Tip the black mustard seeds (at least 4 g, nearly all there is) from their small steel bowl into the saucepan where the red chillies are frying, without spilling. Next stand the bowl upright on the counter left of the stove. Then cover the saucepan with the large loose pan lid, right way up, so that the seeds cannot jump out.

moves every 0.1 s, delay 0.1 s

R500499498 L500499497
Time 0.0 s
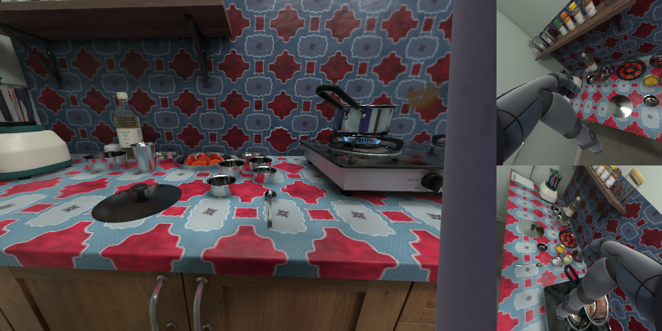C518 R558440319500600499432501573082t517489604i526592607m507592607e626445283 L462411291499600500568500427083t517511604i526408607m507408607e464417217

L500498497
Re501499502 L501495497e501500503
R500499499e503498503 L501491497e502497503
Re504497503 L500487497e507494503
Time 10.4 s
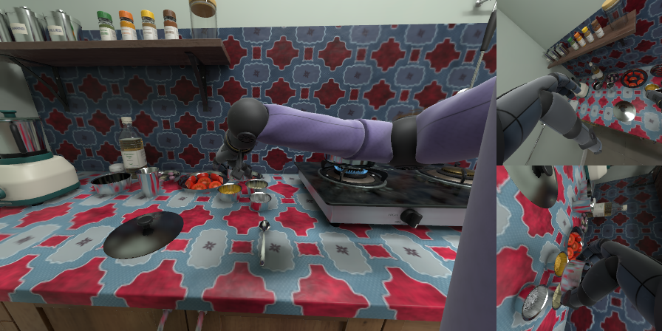C517 R494531360535575556415500553057t518503606i526576606m507576606e573507325 L466404292495600504568506427083t517511604i526408607m507408607e474414219

R526457520500510500500
R528459519499511501500
R531462517498512502500
R535464515496512504500e516480502
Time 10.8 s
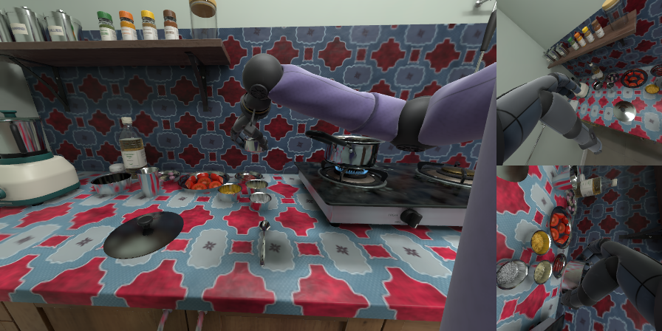C517 R506514369543576549425500566057t518503606i526576606m507576606e577499328 L466404292495600504568506427083t517511604i526408607m507408607e474414219

R539468513495512506500e522480500 Le501501502
R542471512494513507500
R545474511493514508500
R547475511493514509500
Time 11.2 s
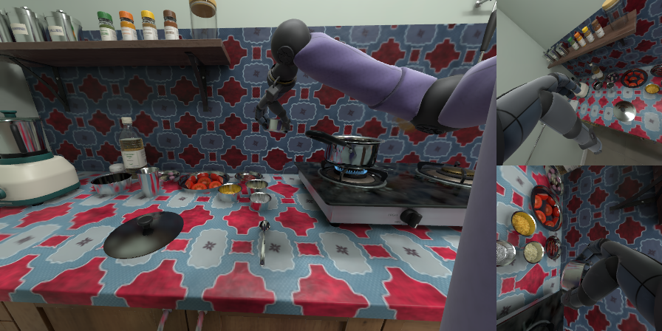C517 R523502376543583534439500579057t518503606i526576606m507576606e586491328 L466404292495600504568506427083t517511604i526408607m507408607e474414219

R546478509494514510500
R546480509494513511500
R546485508494512512500
R546491507494511513500
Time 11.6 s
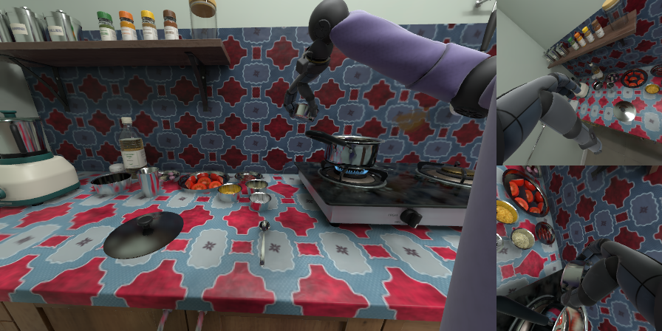C517 R543494380535592517456500590057t517503606i526576606m507576606e599484324 L466404292495600504568506427083t517511604i526408607m507408607e474414219

R545497505495511513500
R544501504495510514500t498517499m500492500
R543504503495509515500
R543505503496509515500
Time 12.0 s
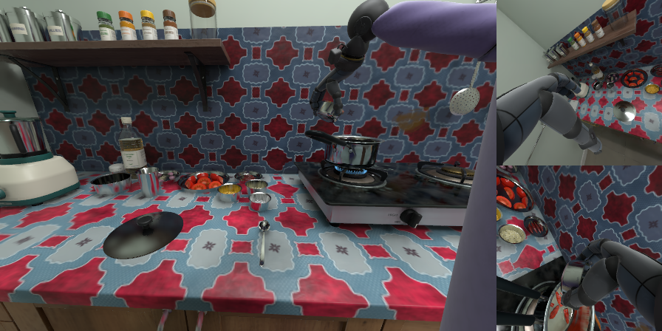C517 R562494383517598505470500596057t517503606i526576606m507576606e616471312 L466404292495600504568506427083t517511604i526408607m507408607e473414219

R539505502497508513500
R533503502498507511500
R525502501499505509500
R517501500499503506500
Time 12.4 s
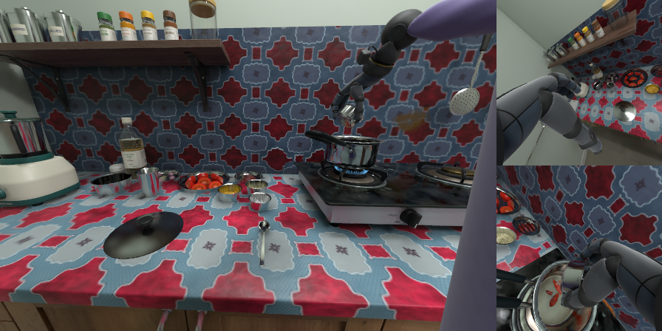C517 R577497384499600500482500598058t517502606i526576606m507576606e625456300 L466404292495600504568506427083t517511604i526408607m507408607e473414219

R509500499500502503500
hold
hold
hold
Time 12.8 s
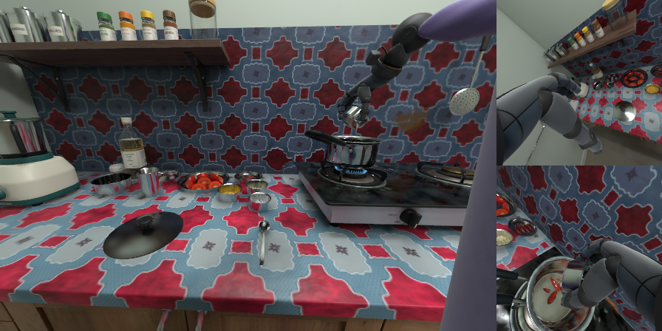C517 R581497385495600499484500599058t517502606i526576606m507576606e627455297 L466404292495600504568506427083t517511604i526408607m507408607e473414219

hold
hold
R499499498
hold
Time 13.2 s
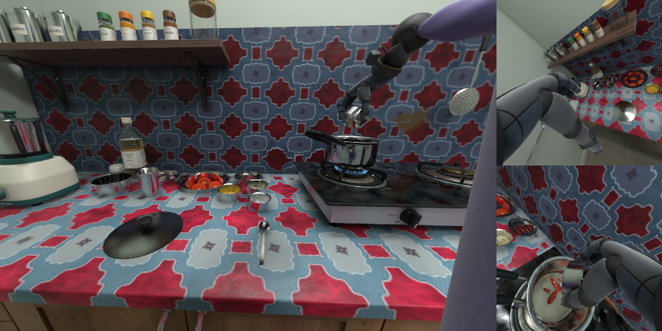C517 R581497385495600499484500599058t517502606i526576606m507576606e627455297 L466404292495600504568506427083t517511604i526408607m507408607e473414219

hold
hold
R500498498499501503500
R500498499499502506500
R501499500499504510500
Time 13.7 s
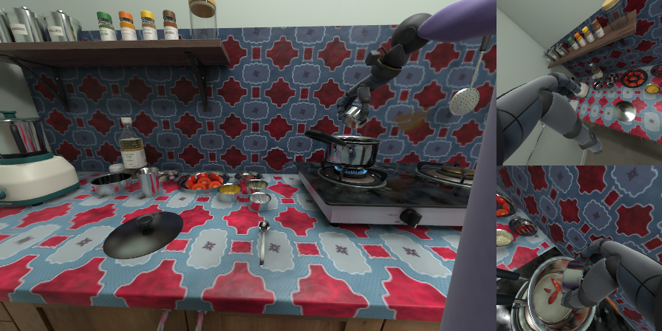C517 R580498384492600498485500599058t517502606i526576606m507576606e627455297 L466404292495600504568506427083t517511604i526408607m507408607e473414219

R502499500499505513500
R502500500499506515500
R502500500499507517500
R502500500499507517500
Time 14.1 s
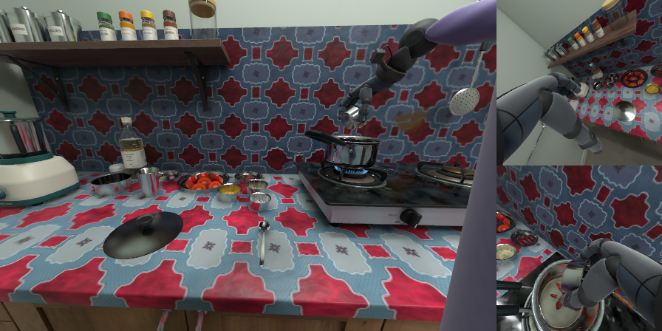C517 R580498385475597498491500600058t517502606i526576606m507576606e628455295 L466404292495600504568506427083t517511604i526408607m507408607e473414219

R502500500499507517500
R502501500500507517500
R502501500501507517500
R502500499501506516500
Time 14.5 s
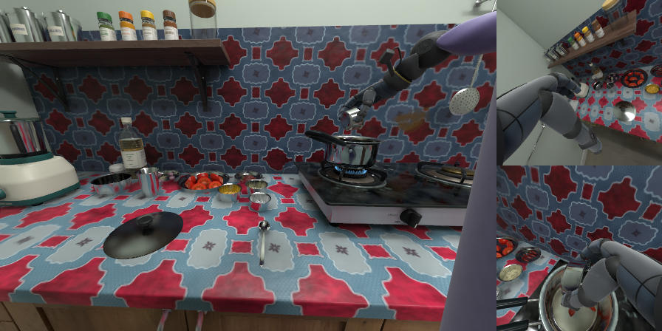C517 R580499386451587501502500600058t517502606i526576606m507576606e630457292 L466404292495600504568506427083t517511604i526408607m507408607e473414219

R502500499501506516500
R502500499502506516500
R502501498502506516500
R502501498502506515500
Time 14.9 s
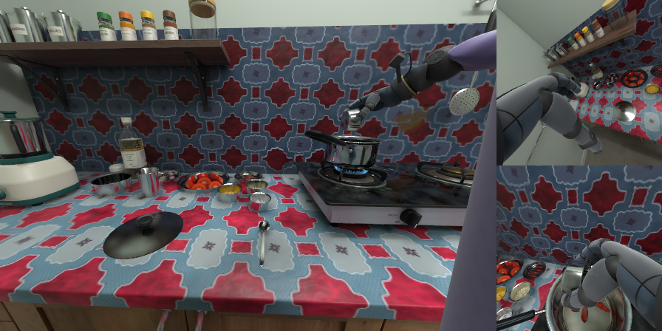C517 R580499387432573508511500599058t517502606i526576606m507576606e633460289 L466404292495600504568506427083t517511604i526408607m507408607e473414219

R502500498503506515500
R502500498503507515500
R502500498503506515500
R502500498504506515500
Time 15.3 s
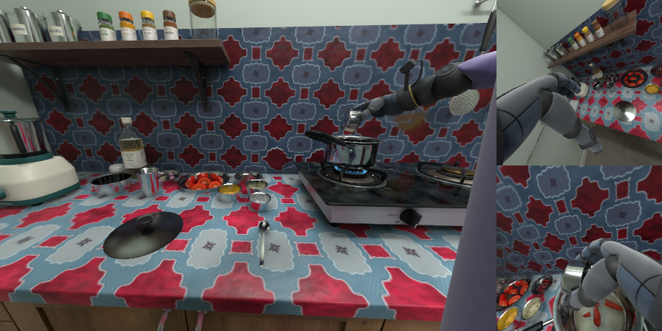C517 R581500387419556517521500598058t517502605i526576606m507576606e635466285 L466404292495600504568506427083t517511604i526408607m507408607e473414219

R502499498504506515500
R502498497504506515500
R502497497504506514500t500518500i500487499m500493500
R502497497505506514500
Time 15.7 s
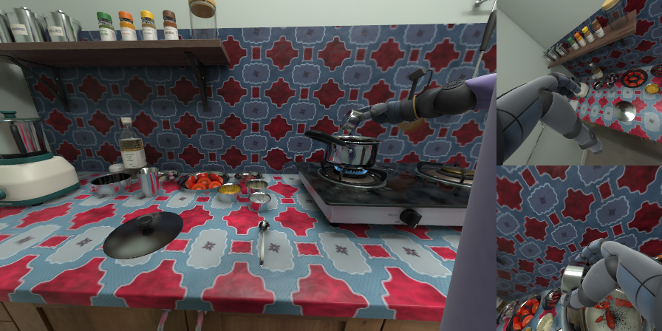C517 R581499387410535527529500596058t517502605i526576606m507576606e637476281 L466404292495600504568506427083t517511604i526408607m507408607e473414219

R502498497505506514500
R502498498505505513500
R501497498505505512500
R500497498504504509500
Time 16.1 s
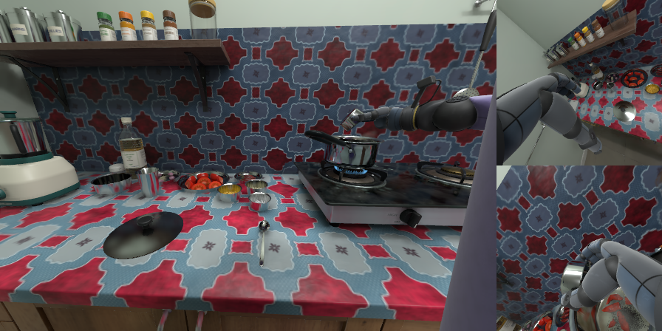C517 R582498387408514537537500593058t517502606i526575606m507575606e637490277 L466404292495600504568506427083t517511604i526408607m507408607e473414219

R500498497503502506500
R501498498502501503500
hold
hold
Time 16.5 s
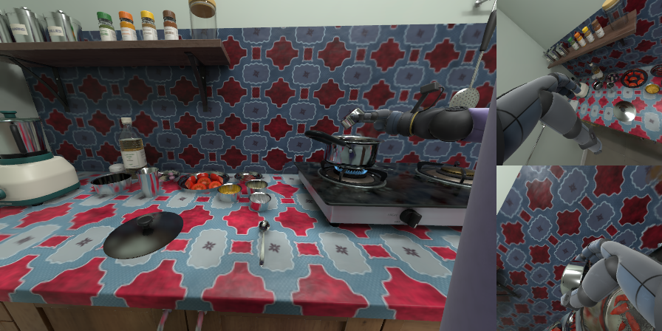C517 R583497387409503541541500591058t517502606i526575606m507575606e635498276 L466404292495600504568506427083t517511604i526408607m507408607e473414219

hold
hold
hold
hold
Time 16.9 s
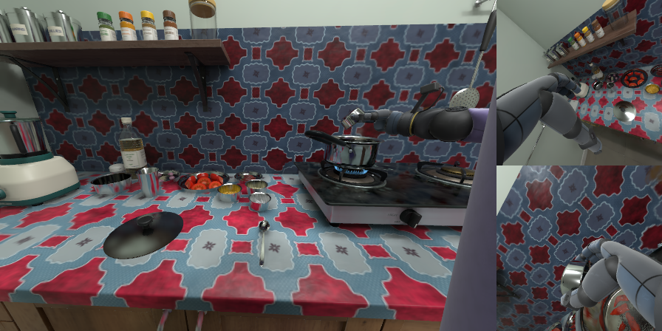C517 R583497387409503541541500591058t517502606i526575606m507575606e635498276 L466404292495600504568506427083t517511604i526408607m507408607e473414219

hold
R500497498499499498500
R499496498498498496500
R498495498497496493500
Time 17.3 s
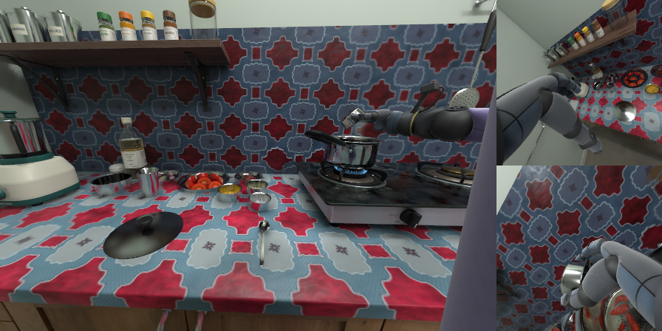C517 R583497387409504541541500591058t517502606i526575606m507575606e635497276 L466404292495600504568506427083t517511604i526408607m507408607e473414219

R497494498496494490500e503479507
R496493498496492487500e503473509
R495493498495491486500e502468511 Le504503503
R494493498495491485500e500469512
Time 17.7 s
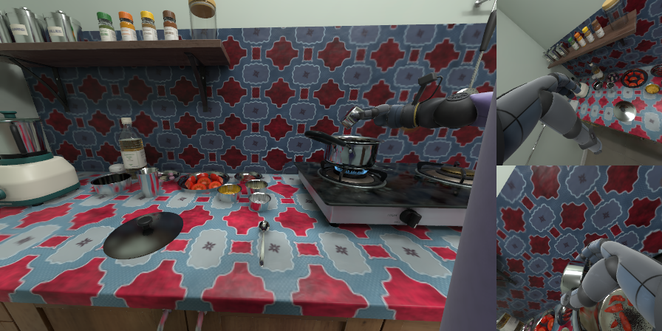C517 R582496386407519532533500594058t517502606i526575606m507575606e637487278 L466404292495600504568506427083t517511604i526408607m507408607e472413219

R494493498496491484500
R494492498497491484500
R494492497497491484500
R493493497498491483500
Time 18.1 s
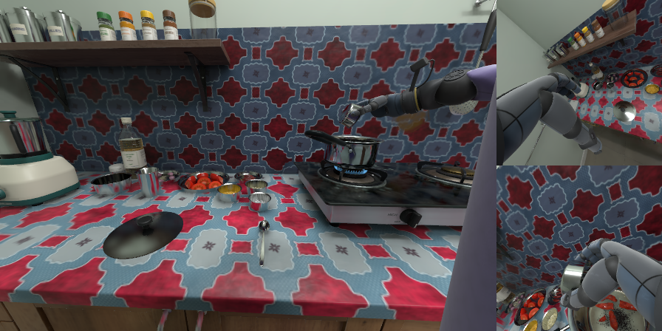C517 R579495385411542518520500598058t517502606i526575606m507575606e636475283 L466404292495600504568506427083t517511604i526408607m507408607e473414219

R491493498498490483500
R485493498499490484500
R479493497500490484500
R470494496500490484500
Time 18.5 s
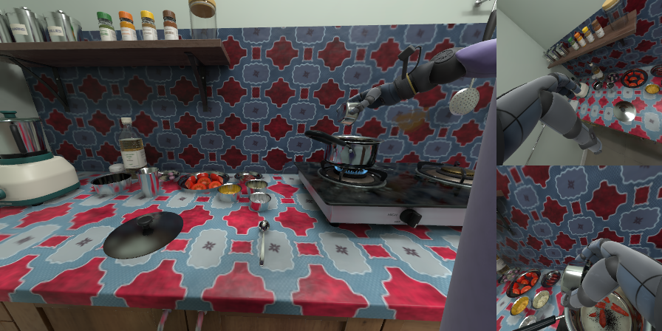C517 R574493385425566503504500600058t517502606i526575606m507575606e633468290 L466404292495600504568506427083t517511604i526408607m507408607e473414219

R464494496500490484500
R461495496501490485500
R459495495502490485500
R458495495503489485500
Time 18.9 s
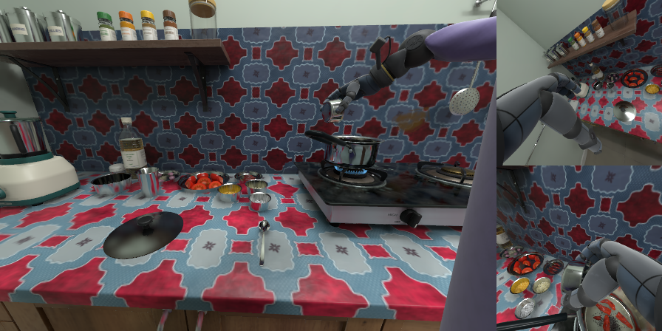C517 R562492384440580494491500600058t517502606i526575606m507575606e629467298 L466404292495600504568506427083t517511604i526408607m507408607e473414219

R459495495503489485500
R459495495503490485500
R459495495504490485500
R459497494505489485500
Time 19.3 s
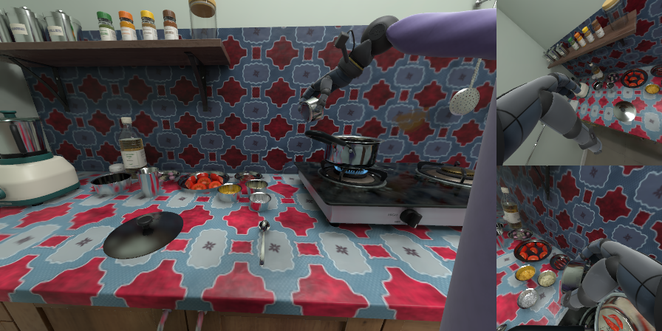C517 R544491382461591490475500597058t517502606i526575606m507575606e619470310 L466404292495600504568506427083t517511604i526408607m507408607e474414219

R460500493506489485500e466506526
R463507491506489486500e470504521
R467513488506489486500e474504516
R471522486507489487500 Le507505505
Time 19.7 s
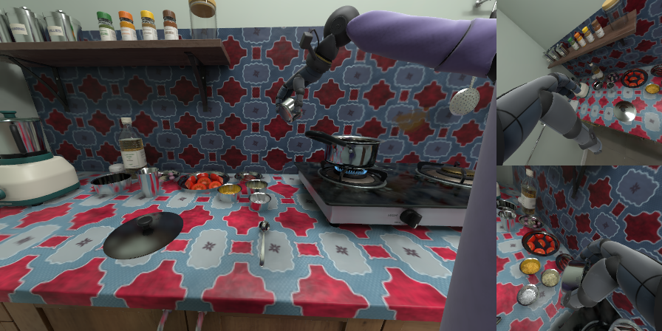C517 R526494379486599493458500591058t517502606i526575606m507575606e603474322 L466404291495600504568506427083t517511604i526408607m507408607e472413218

R473526484507488488500
R475530483508488488500
R474530482508488488500
R474531481509488488500
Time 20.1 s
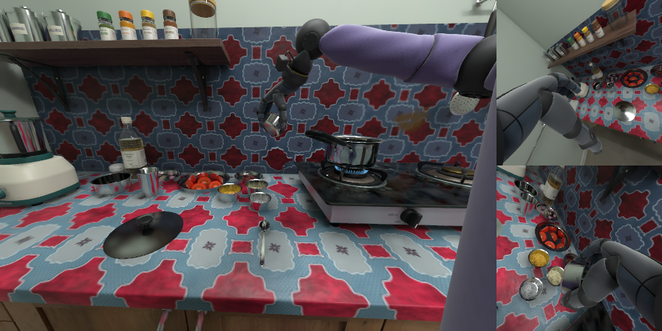C517 R517504374503600502444500583058t517502606i526575606m507575606e598476325 L466404292495600504568506427083t517511604i526408607m507408607e474414219

R475531481509488489500
R475530482510488490500
R475531482510488490500e478510506
R475531482510488490500 Le500501502
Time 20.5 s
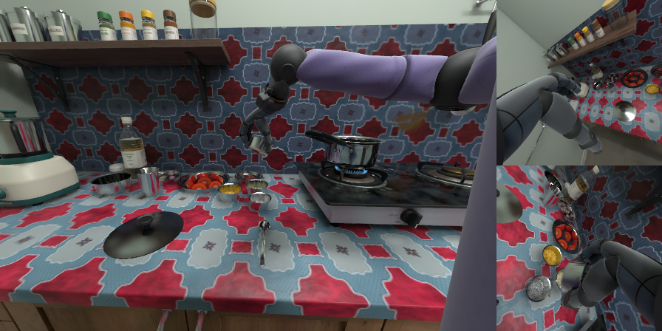C517 R506518367517597518430499572058t517502606i526575606m507575606e590482328 L466404292495600504568506427083t517511604i526408607m507408607e474414219

R475531481511488490500
R475534480512488491500
R475533480512488492500
R474534479512488493500
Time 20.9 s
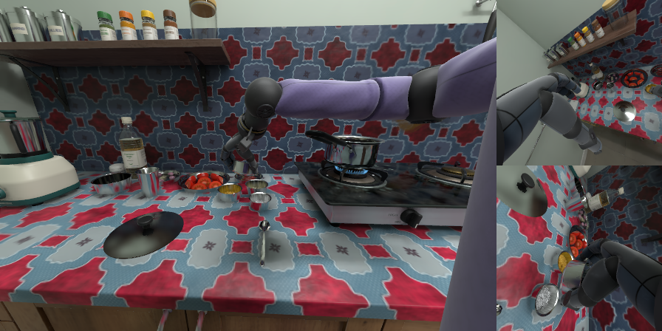C517 R496532360526589537418500558058t517502606i526575606m507575606e579488330 L466404292495600504568506427083t517511604i526408607m507408607e474414219

R475535479512488494500
R478536481510490495500e474519497
R482534485508492496500e477517496
R488531490506494497500e484516495
